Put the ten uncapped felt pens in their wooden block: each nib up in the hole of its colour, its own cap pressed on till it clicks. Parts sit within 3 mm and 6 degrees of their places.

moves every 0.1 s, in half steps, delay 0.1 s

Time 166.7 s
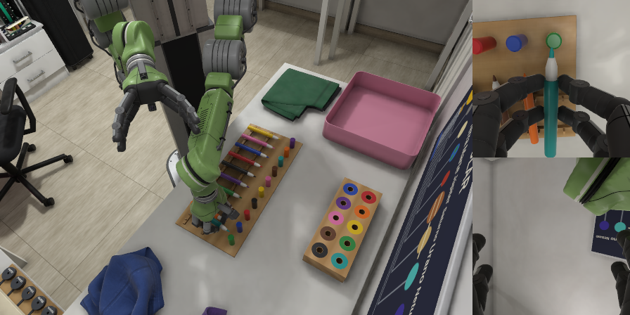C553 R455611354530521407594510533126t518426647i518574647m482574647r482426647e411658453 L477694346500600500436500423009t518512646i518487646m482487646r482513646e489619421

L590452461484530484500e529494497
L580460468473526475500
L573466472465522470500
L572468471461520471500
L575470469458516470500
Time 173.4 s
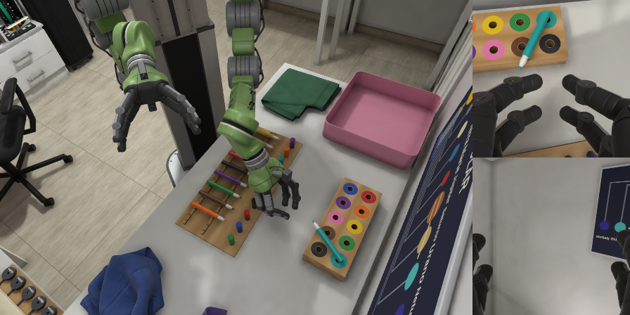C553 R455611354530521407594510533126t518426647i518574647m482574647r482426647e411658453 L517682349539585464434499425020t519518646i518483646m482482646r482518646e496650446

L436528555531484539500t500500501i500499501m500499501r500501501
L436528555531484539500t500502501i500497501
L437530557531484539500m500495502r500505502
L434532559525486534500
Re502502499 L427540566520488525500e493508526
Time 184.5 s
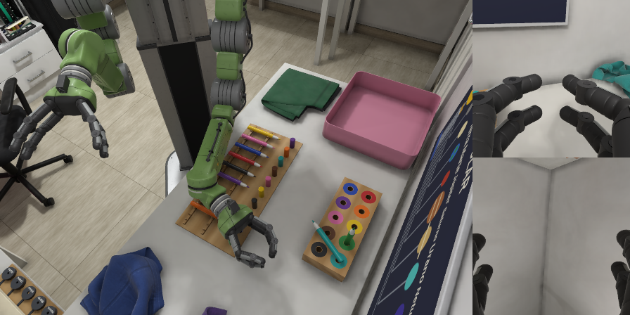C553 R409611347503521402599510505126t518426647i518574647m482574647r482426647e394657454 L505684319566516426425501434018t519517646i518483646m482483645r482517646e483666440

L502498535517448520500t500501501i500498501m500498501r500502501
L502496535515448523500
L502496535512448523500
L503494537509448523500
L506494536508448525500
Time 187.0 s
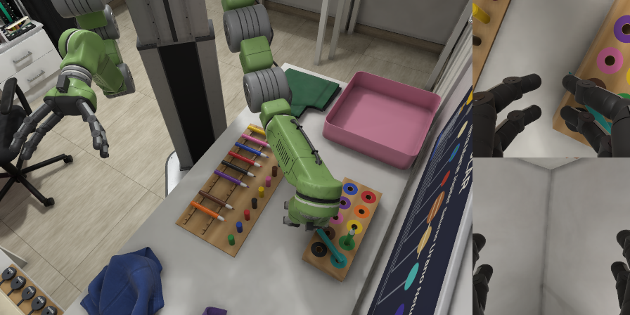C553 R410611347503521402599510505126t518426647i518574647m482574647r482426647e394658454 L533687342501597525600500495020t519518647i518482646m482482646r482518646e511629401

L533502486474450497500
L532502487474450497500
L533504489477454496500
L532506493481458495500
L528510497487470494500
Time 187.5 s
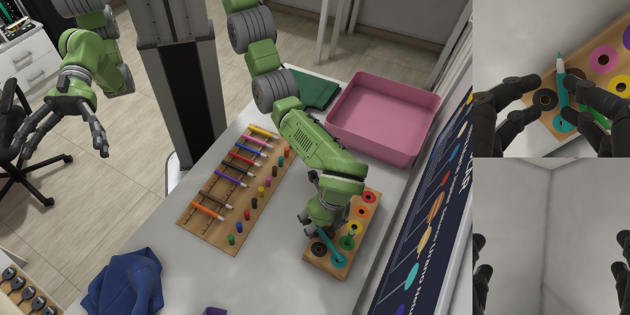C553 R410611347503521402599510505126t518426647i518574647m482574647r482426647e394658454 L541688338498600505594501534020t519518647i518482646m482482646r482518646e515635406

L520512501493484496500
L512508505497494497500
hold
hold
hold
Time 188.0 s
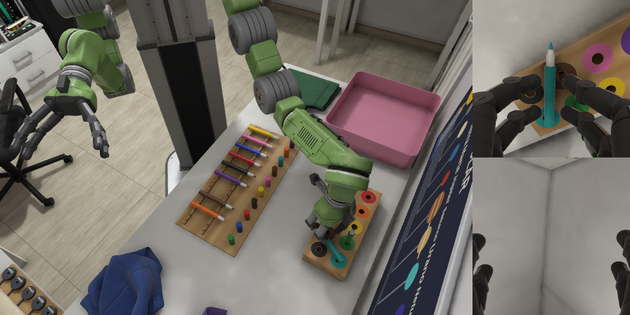C553 R410611347503521402599510505126t518426647i518574647m482574647r482426647e394658454 L545690337500600500590500544020t519518647i518482646m482482646r482518646e517638409

hold
hold
L496498502
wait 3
L499512502
L499528502
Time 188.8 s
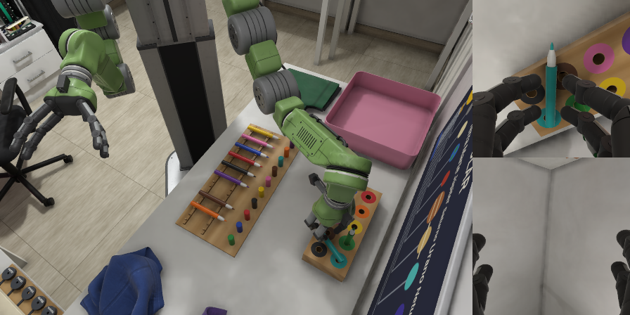C553 R410611347503521402599510505126t518426647i518574647m482574647r482426647e394658454 L545690337500600500590500544020t519518647i518482646m482482646r482518646e516638409

L497542503
L497544503
L497536503
L499524502t500497500i500502500m500502500r500498500
L500514503t500495500i500505500m500504500r500496500
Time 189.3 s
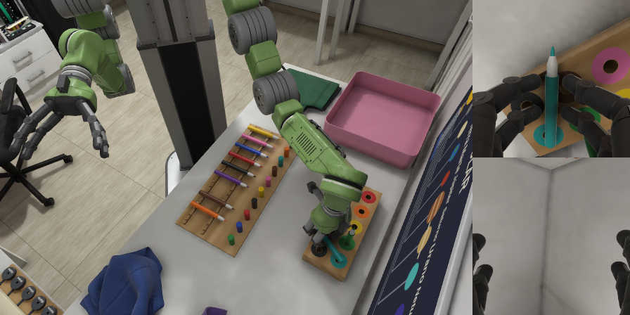C553 R410611347503521402599510505126t518426647i518574647m482574647r482426647e394658454 L545701337500600500590500544020t519518647i518482646m482482646r482518646e516639409

hold
L499502504t500495500i500505500m500504500r500496500
Lt500498500i500505500m500504500r500496500
Lt499500500i500499500m500504500r500495500
Lt500497499i500504499m500504499r500496499
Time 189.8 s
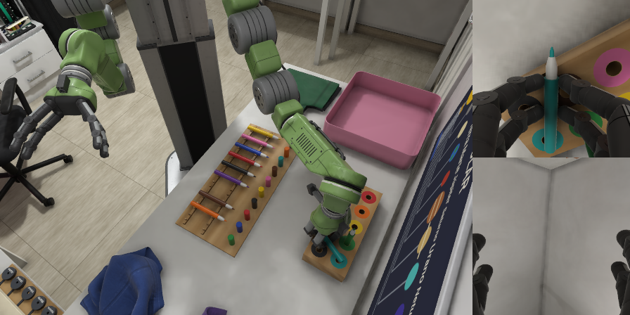C553 R410611347503521402599510505126t518426647i518574647m482574647r482426647e394658454 L545701337500600500590500544012t519514647i518486647m482486647r482514647e516638409

L497502503t500492497i500510496m500509496r500490496
L496492505t500488495i500517493m500515493r500485493
L495482509502502501500t500488495i500517493m500516493r500484493
L492472519506510502500
L488470529512522505500i500516493
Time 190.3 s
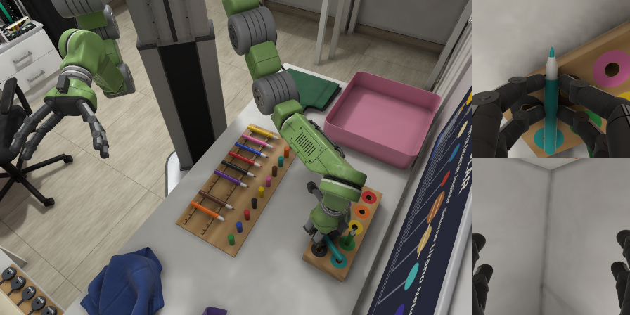C553 R410611346503521402599510505126t518426647i518574647m482574647r482426647e394658454 L544699339499600502591500542009t518512646i518487646m482487646r482513646e516640410

L487472534518534507500
L485476534525544508500
L484476531529548506500
L486476530529550503500
L484476531528550500500
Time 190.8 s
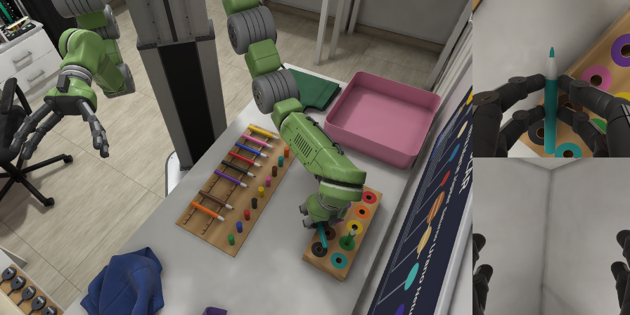C553 R410611346503521402599510505126t518426647i518574647m482574647r482426647e394658454 L541693347499597523600500504009t518512646i518487646m482487646r482513646e515634406

L484476531531550497500
L483474530531550494500
L484470528529550493500
L486468523528550492500
L490464515526550488500
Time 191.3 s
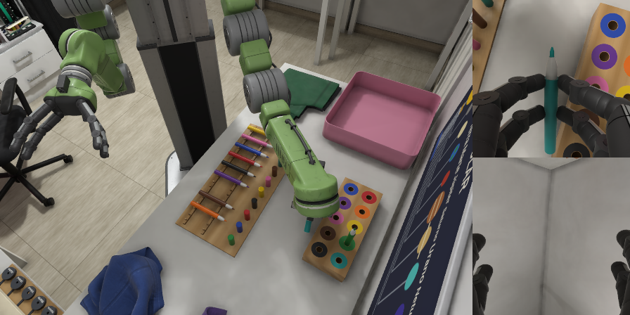C553 R410611347503521402599510505126t518426647i518574647m482574647r482426647e394658454 L538686355519588544592500460009t518512646i518487646m482487646r482513646e508630402

L496464502526550485500
L500470487525550482500
L505476475522550480500
L509482471519550480500
L510488469518548479500
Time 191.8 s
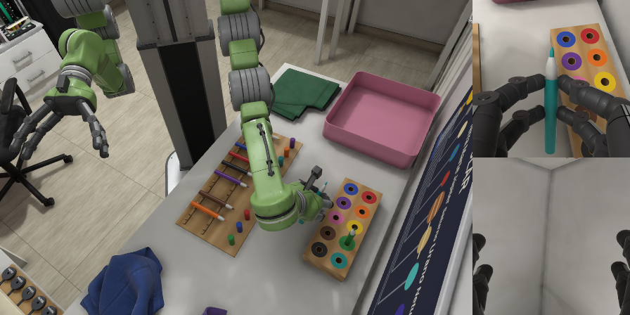C553 R410611346503521402599510505126t518426647i518574647m482574647r482426647e394658454 L539679351550574546568500426009t518512646i518487646m482487646r482513646e500626400

L510490469515550476500
L510494469512550473500
L512496471510550472500
L512498471507550472500
L513502472505550473500
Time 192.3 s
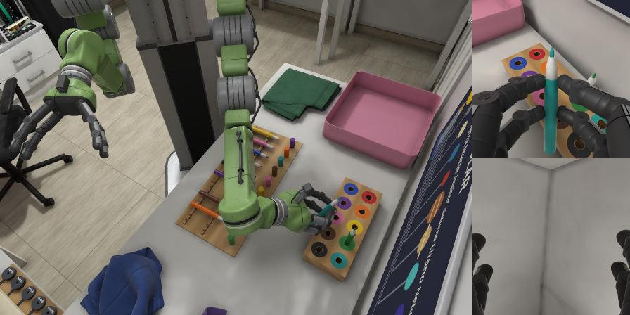C553 R409611347503521402599510505126t518426647i518574647m482574647r482426647e394658454 L543676340583551521524500403009t518512646i518487646m482487646r482513646e491637405

L513504472503550471500
L513504472500550472500
L514506470496550471500
L516508472494550469500
L517512473492550470500
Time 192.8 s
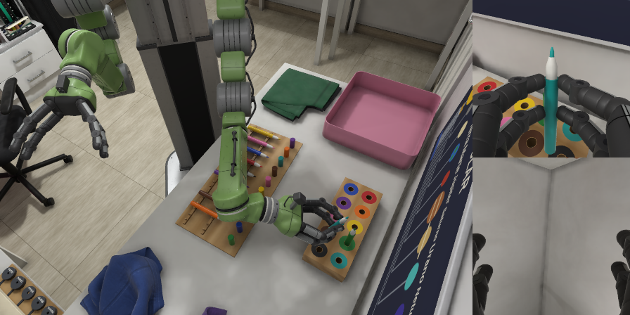C553 R409611347503521402599510505126t518426647i518574647m482574647r482426647e394658454 L547677331594527480479500402009t518512646i518487646m482487646r482513646e490653420

L519514474489550473500
L518518476488548477500
L515520479488542480500
L510524485490530484500
L508524491494518492500
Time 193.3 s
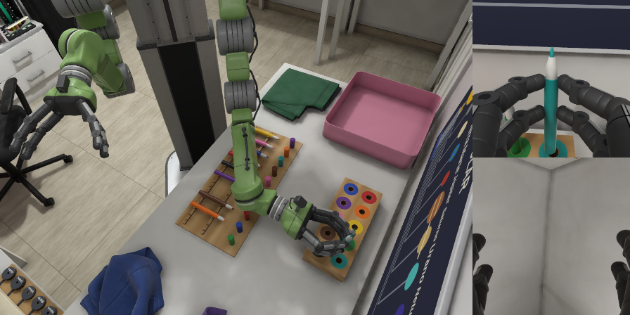C553 R410611347503521402599510505126t518426647i518574647m482574647r482426647e394658454 L550681323583506445445500417009t518512646i518487646m482487646r482513646e493662433

L504516495497508497500
hold
L500498503
hold
hold
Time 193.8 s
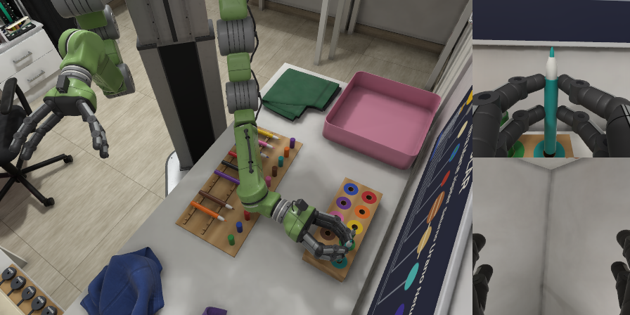C553 R410611347503521402599510505126t518426647i518574647m482574647r482426647e394658454 L551683322581504442442500419009t518512646i518487646m482487646r482513646e494662433

hold
hold
L502498501
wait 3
L499504502500500497500
L500510500
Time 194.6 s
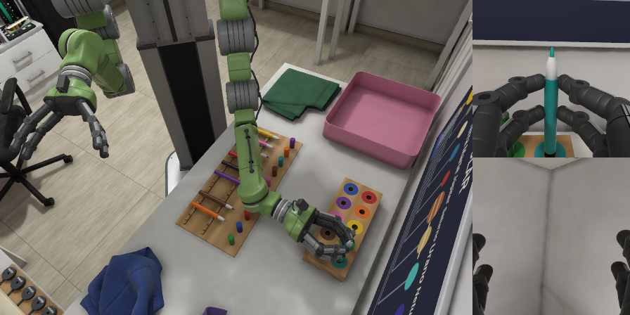C553 R410611347503521402599510505126t518426647i518574647m482574647r482426647e394658454 L551683322581504442442500419009t518512646i518487646m482487646r482513646e494662433

L500516500
L499520502
L497526503
L500528503t500492496i500512494m500511495r500489495
L500528503t500497499i500504499m500504499r500496499
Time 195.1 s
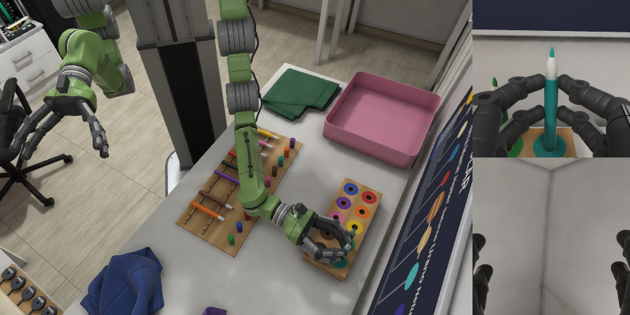C553 R410611347503521402599510505126t518426647i518574647m482574647r482426647e394658454 L551689322581503442442501419009t518512646i518487646m482487646r482513646e494661430

L499520502t500501500i500499500m500499500r500501500
L497514503t500501500i500499500m500499500r500501500
L499506502t500502500i500498500m500498500r500502500
L500502503t500502500i500498500m500498500r500502500
Lt500506500i500494500m500494500r500506500
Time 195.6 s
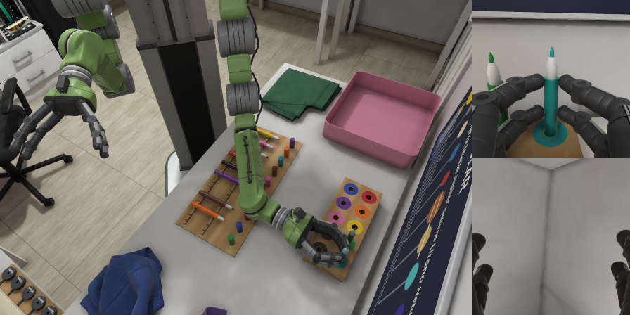C553 R410611347503521402599510505126t518426647i518574647m482574647r482426647e394658454 L551694322581503442442501419014t518515647i518485647m482485646r482515647e494660429

Lt500506500i500494500m500494500r500506500
hold
hold
L499484502t500501500
L499468502
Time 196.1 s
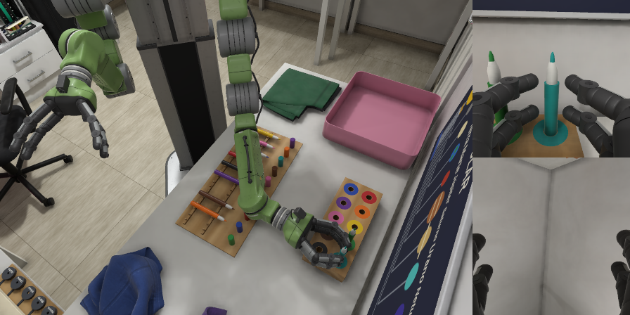C553 R410611347503521402599510505126t518426647i518574647m482574647r482426647e394658454 L551694322581503442442501419026t518521647i518479647m482479647r482521647e494661429

L498458506
L496460515
L486470538
L475484565
L467492587
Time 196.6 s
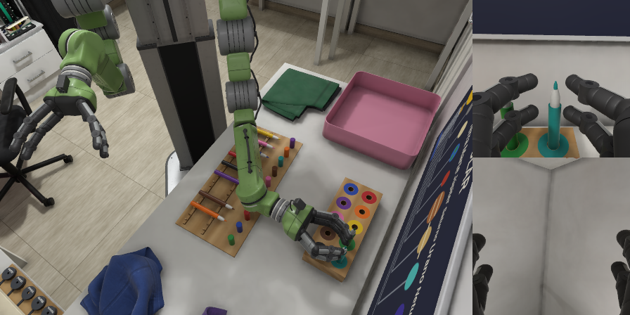C553 R410611346503521402599510505126t518426647i518574647m482574647r482426647e394658454 L549685327581504442442501419027t518521647i518479647m482479647r482521647e492666441

L464492593
L471494575
L483494548
L492496522
hold
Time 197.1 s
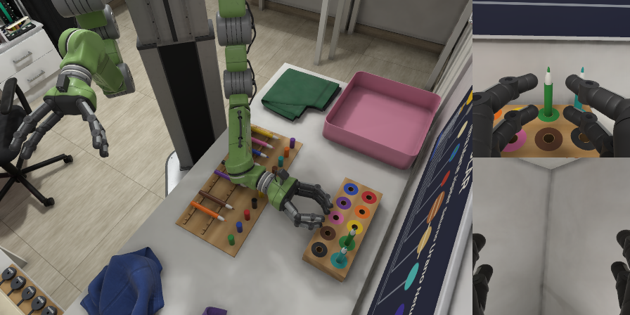C553 R410611347503521402599510505126t518426647i518574647m482574647r482426647e394658454 L542683345581503442442501419027t518521647i518479647m482479647r482521647e491670458

hold
hold
B500500501
B500500510
B501501526
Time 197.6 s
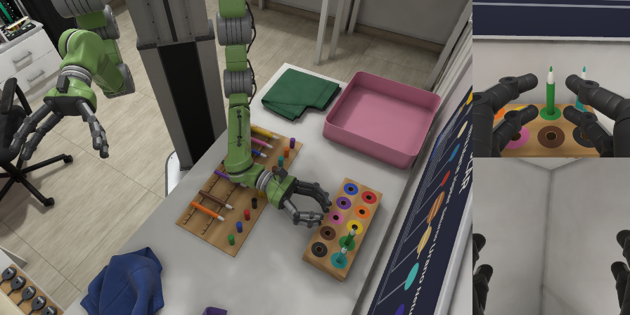C553 R410611347503521402599510505126t518426647i518574647m482574647r482426647e394658454 L542684345582503442442501418027t518521647i518479647m482479647r482521647e491670458

B502501543
B503501556
B503501564
B503502565
B503502559
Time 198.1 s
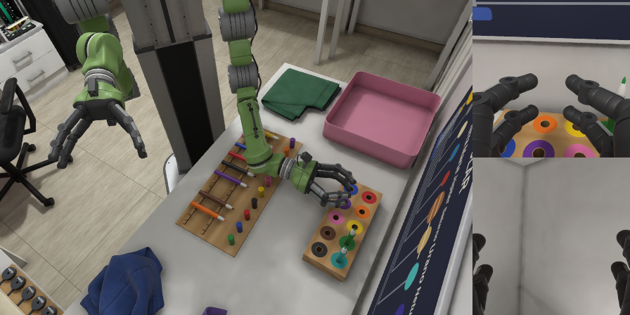C553 R437611342521521405597510524126t518426647i518574647m482574647r482426647e403658444 L567684365591503458458501409027t518521647i518479647m482479647r482521647e496670468

B503501548
B502501532
B500500514
hold
hold
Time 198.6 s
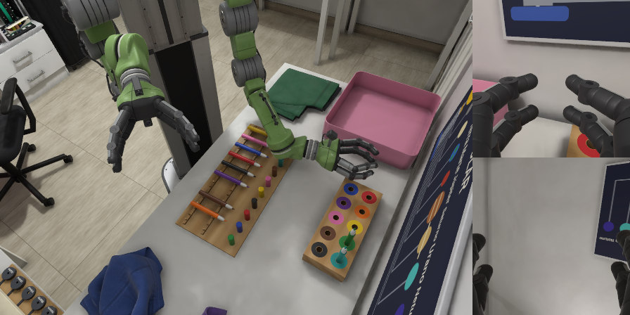C553 R456611342533521408593510535126t518426647i518574647m482574647r482426647e408658440 L582684382595503470470501405027t518521647i518479647m482479647r482521647e498670473

hold
hold
hold
hold
hold
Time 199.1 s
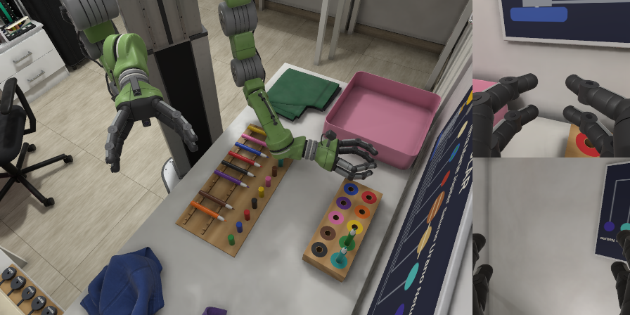C553 R455611342533521408593510535126t518426647i518574647m482574647r482426647e407658440 L581684382595503470470501405027t518521647i518479647m482479647r482521647e498670473

hold
L489498509501500502500t500497500i500503500m500503500r500497500
L477500519500500504500t500496499i500505499m500505499r500495499
L462504533505502516500t500498500i500502500m500502500r500498500
L450504544508504528500t500497499i500505499m500505499r500495499
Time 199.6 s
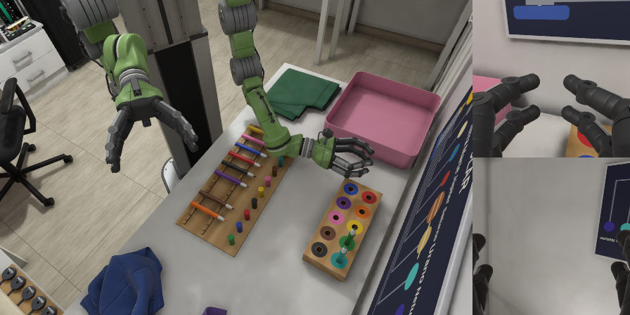C553 R455611342533521408593510535126t518426647i518574647m482574647r482426647e407658440 L577684385595509469469501405021t518518646i518482646m482482646r482518646e496670478

L439504553512506537500t500500501i500499500m500499500r500501500
L433504554515508543500
L433506554517508546500i500498501m500498501
L434506553517508546500
L434508553519506545500t500500499
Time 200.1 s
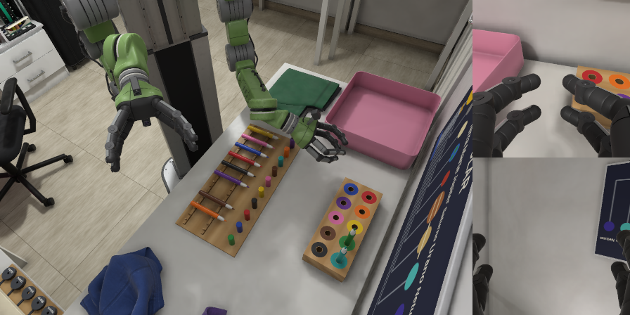C553 R455611343533521408593510535126t518426647i518574647m482574647r482426647e407658440 L561687398584543467463500407021t518518647i518481647m482481646r482519646e492669492

L434508556519506545500
L434508556520506547500
L435508555522506545500
L434510553522508545500
L435510555522506545500
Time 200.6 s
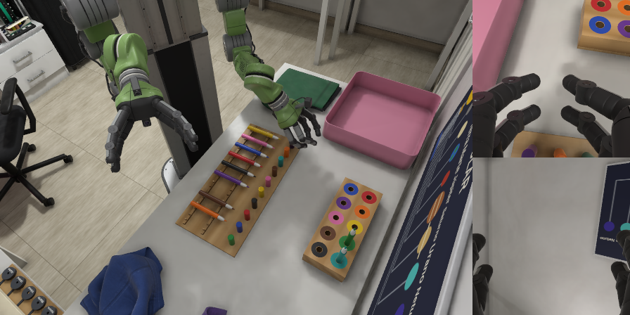C553 R455611343533521408593510535126t518426647i518574647m482574647r482426647e407658440 L541690413554580474456500410021t518518646i518481647m482481647r482519646e490663501

L435512555523506544500
L437512554523506544500
L437514554523506544500
L436516552525506543500
L441516549523506540500
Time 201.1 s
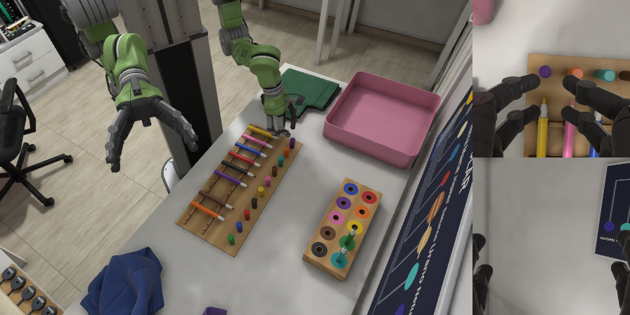C553 R455611343533521408593510535126t518426647i518574647m482574647r482426647e407658440 L523694428517598490450500413021t518518646i518481647m482481647r482519646e488658503

L448516545519504533500
L459518536514502522500
L472516523
L486508511502500503500
L496502505501500502500
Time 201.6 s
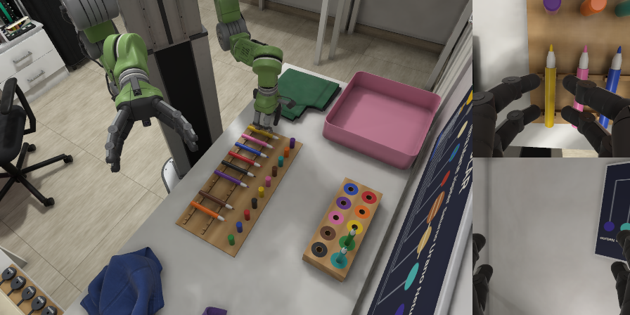C553 R455611343533521408593510535126t518426647i518574647m482574647r482426647e407658440 L513698436501600499448500415021t518518646i518481647m482481647r482519646e487655505

hold
hold
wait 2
L500500500
L500502500
hold
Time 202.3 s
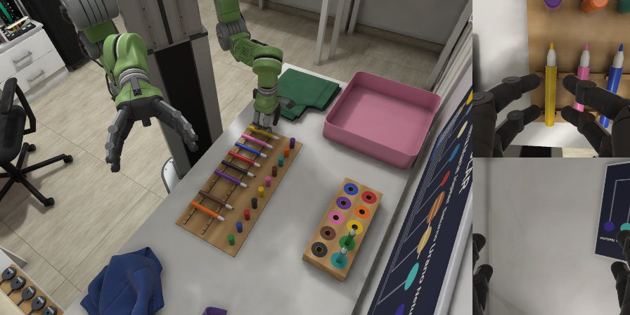C553 R455611343533521408593510535126t518426647i518574647m482574647r482426647e407658440 L513698436500600500448500415021t518518646i518481647m482481647r482519646e486655505

hold
hold
L500514500
L500530500
L500540500
L499544503
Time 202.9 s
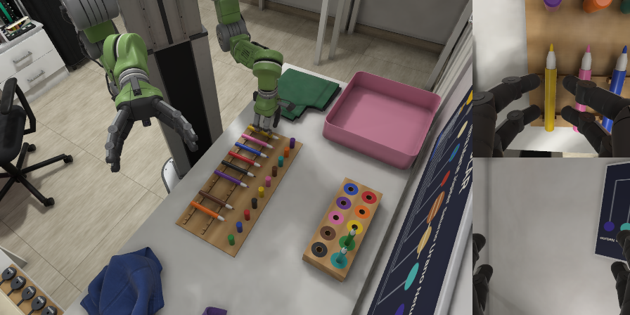C553 R455611343533521408593510535126t518426647i518574647m482574647r482426647e407658440 L514702436500600500448500415021t518518646i518481647m482481647r482519646e486658506

L499538503
L500526500t500498501i500504500m500503500r500498501
L500514500t500496501i500506500m500506500r500496501
Lt500496500i500506499r500496500
L498500501t500494500i500506500m500506500r500494500
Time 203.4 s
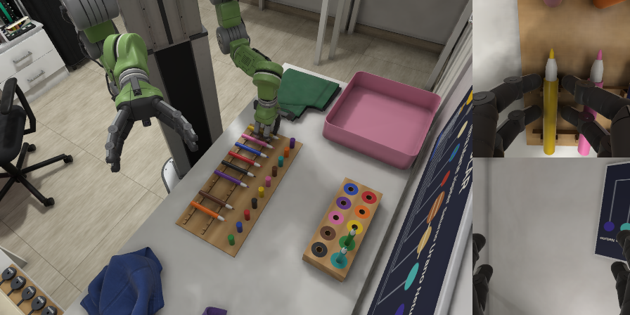C553 R455611343533521408593510535126t518426647i518574647m482574647r482426647e407658440 L514710436500600500448500415015t518516647i518485647m482484647r482517647e486660507

Lt500494500i500502500m500501500r500494500
Lt500499500
Lt500497498i500506497m500506497r500496498
Lt500493496i500514494m500514494r500491495
L500488500t500488495i500519492m500520492r500485493
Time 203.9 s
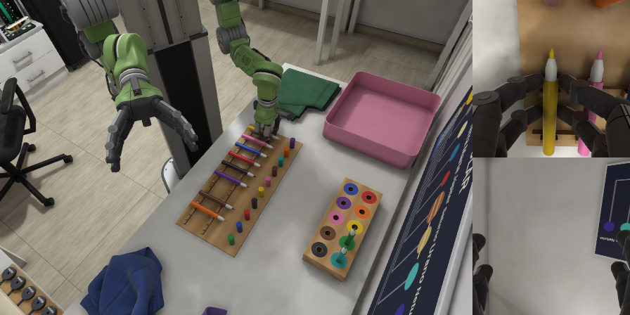C553 R455611343533521408593510535126t518426647i518574647m482574647r482426647e407658440 L513710436500600500448500415011t518513647i518486647m482486647r482513647e486660507

L502472496t500488495i500519492m500519492r500484492
L511456479496500493500t500488495r500483493
L522446460490500485500i500517493m500517493
L534446441484500475500
L541452427481500467500
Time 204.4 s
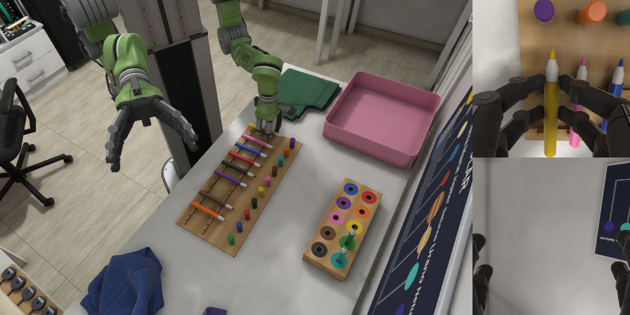C553 R455611343533521408593510535126t518426647i518574647m482574647r482426647e407658440 L517700430508600495448500415009t518513647i518488647m482488646r482513646e489659502

L544458420478500462500
L545464417475500461500
L546468416475502461500
L545470415475502461500
L547474413474500459500
